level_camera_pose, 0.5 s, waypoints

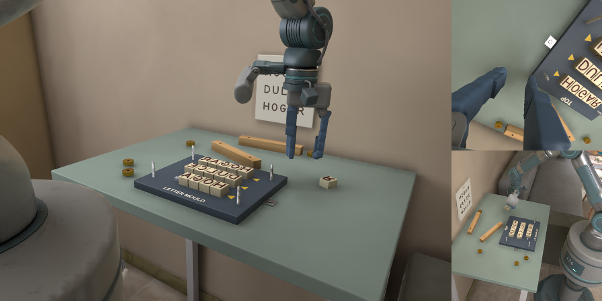R 151 226 659, 0 100 0, -96 0 26, 37. Base. Camera 311, 1 32 95, 100 -2 0
R538556415500600500404500526037 B500500500

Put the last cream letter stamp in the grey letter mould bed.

R555565415500600500413500451037
